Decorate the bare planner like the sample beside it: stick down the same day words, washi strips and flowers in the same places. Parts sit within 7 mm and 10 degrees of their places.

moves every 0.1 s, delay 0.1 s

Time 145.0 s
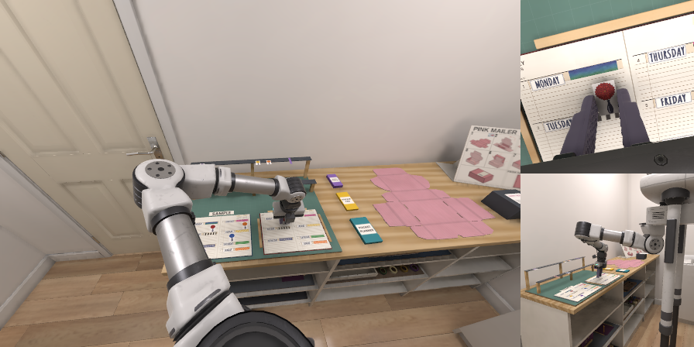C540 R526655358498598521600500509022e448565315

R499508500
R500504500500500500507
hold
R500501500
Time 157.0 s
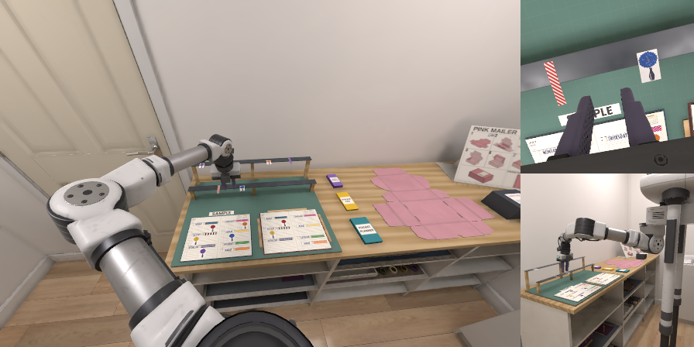C540 R464633388500599516600499509029e429562296

R455479536502499501500
R455480536502499501500
R456486535502500501500
R459492533502500501500
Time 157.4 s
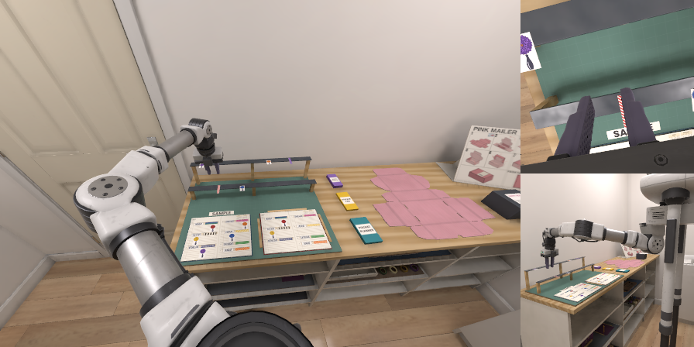C540 R445624403499598518600499510029e434563303

R467498527502500501500
R477500519502500501500
R488501510
hold
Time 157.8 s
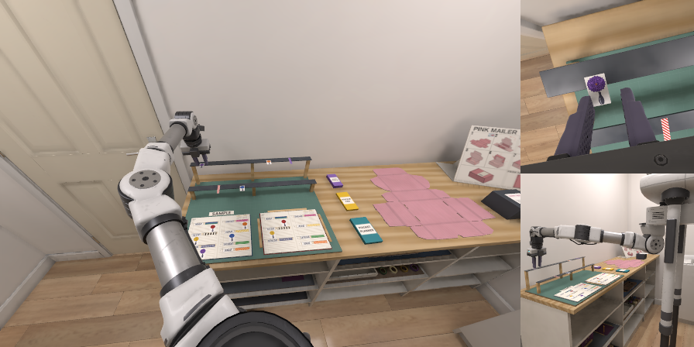C540 R431622414499598520600499509029e444568313

hold
hold
hold
hold
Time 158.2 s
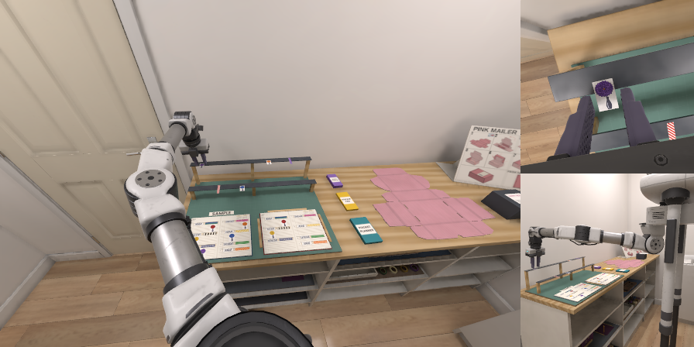C540 R430622415498598520600500509029e444568313

R499506499
R499511499500500500497
R499510499
R499506500
hold
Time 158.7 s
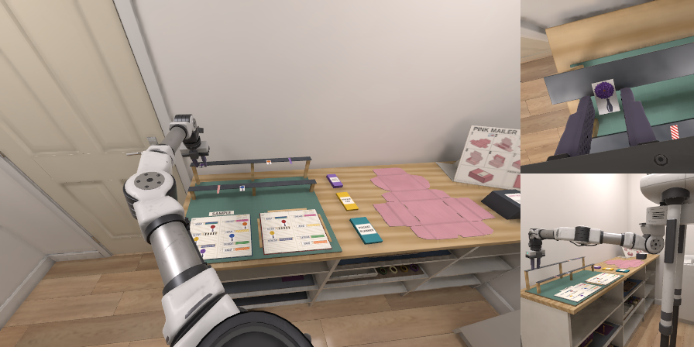C540 R430625415498598520600500509027e443570313

R500501500500500500497
hold
R500500500500500500497
hold
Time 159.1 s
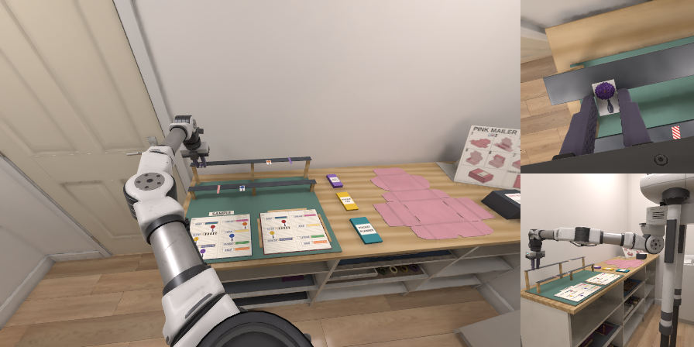C540 R430625415498598520600500509022e443570313

R500499500
R500494499
R502489496
R511494488
R522503479
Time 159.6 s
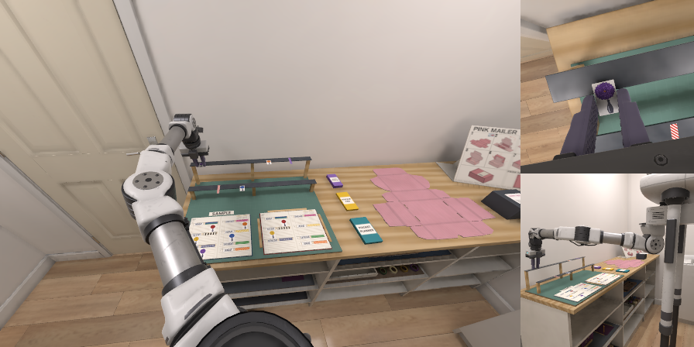C540 R431623413498598520600500509022e441568310

R534511470
R542514463
R545516459
R546516458
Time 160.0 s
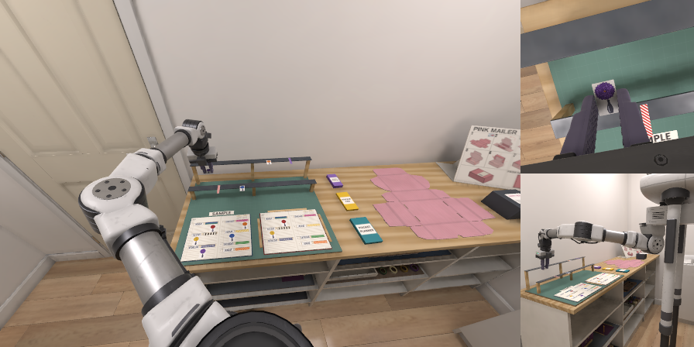C540 R445627401498598521600500509022e430563297

R546516459499500500500
R546515459
R546515459
R545514459
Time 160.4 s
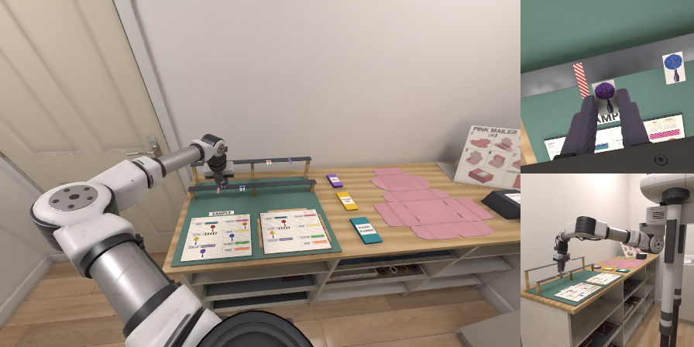C540 R464634383498598521600500509022e426559290

R545514459
R545514459
R546514459
R546514459
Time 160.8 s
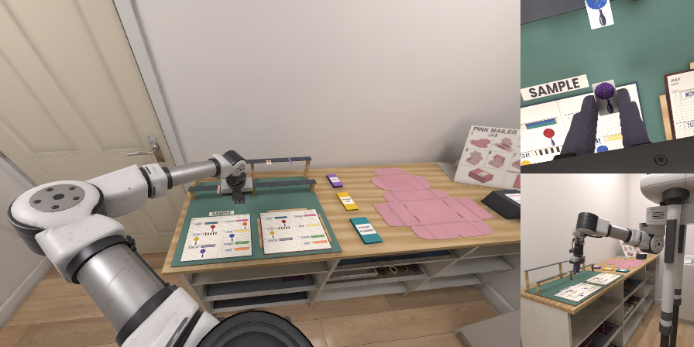C540 R481639368498598521600500509022e426556289

R545513459
R545513460
R545513460
R545514460
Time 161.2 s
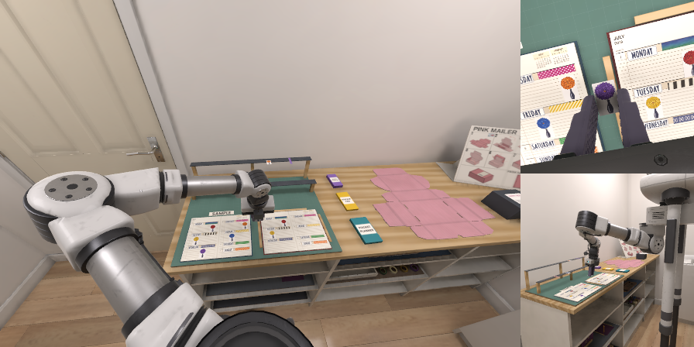C540 R503645349498598521600500509022e431555296

R542513462500500501500
R538513466
R527515476
R515516486
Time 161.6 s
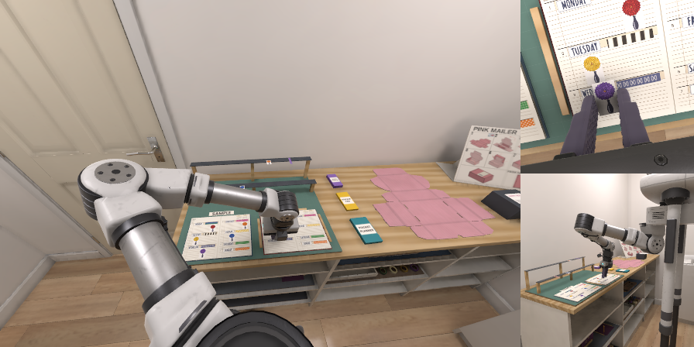C540 R518650336497598521600501509022e438557305

R506510494
hold
hold
hold
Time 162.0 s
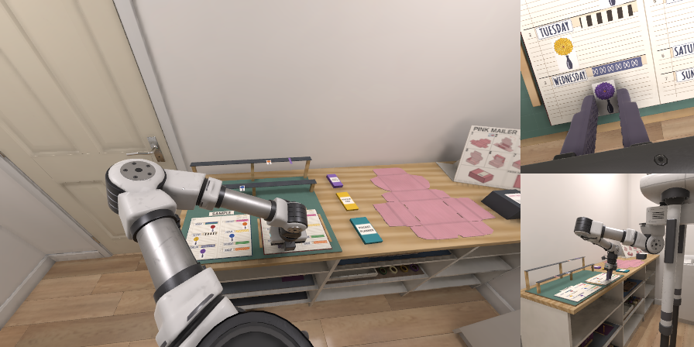C540 R522655332498598521600501509022e442560309

R501504501
R501508501
R501508500
R500504500500500500507
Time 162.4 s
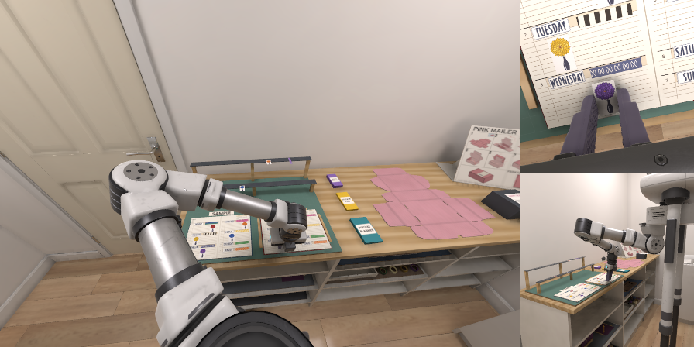C540 R522657332498598521600501509022e442562310

hold
hold
hold
R500499500
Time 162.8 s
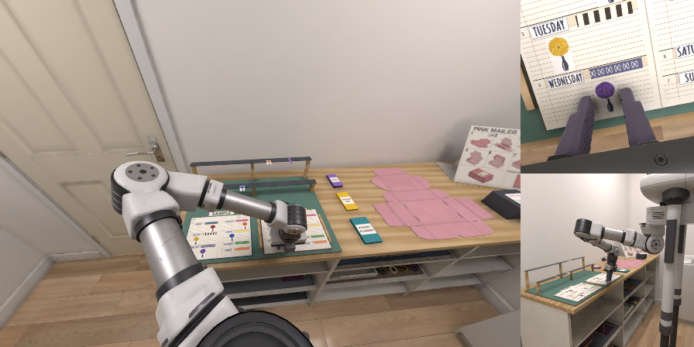C540 R522657332498598521600500509029e442562310

R500496500
R500492500
hold
hold
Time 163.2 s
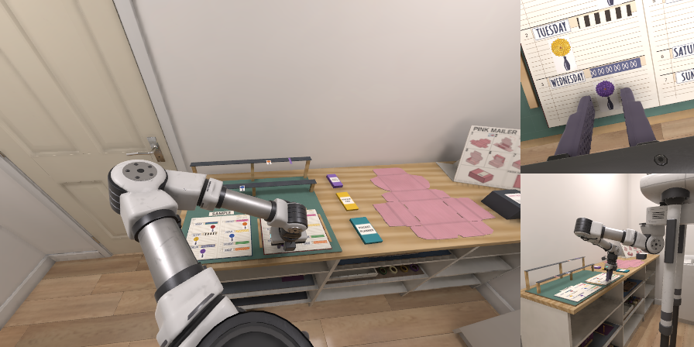C540 R522655332498598521600500509029e442561309

R500500500
hold
R501500501499500499500
R508501507494500497500
R515501513489500496500
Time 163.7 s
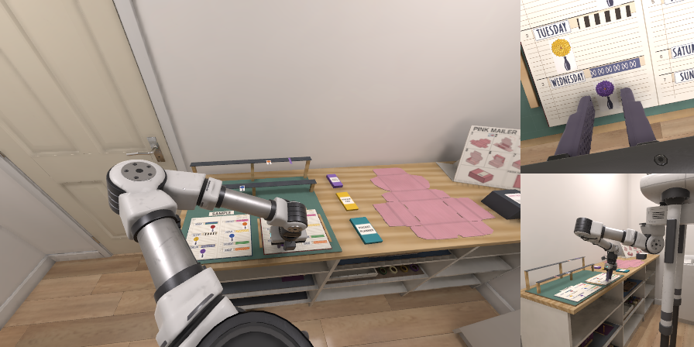C540 R523655332499598519600500509029e442560309

R513503510491500497500
R506506504
R500508500500500499500
R499508500
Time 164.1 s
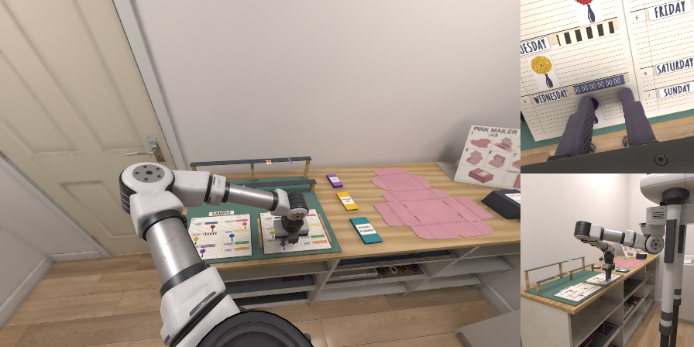C540 R527657336502600510600497509029e444564312

R500506500
hold
hold
R500497500
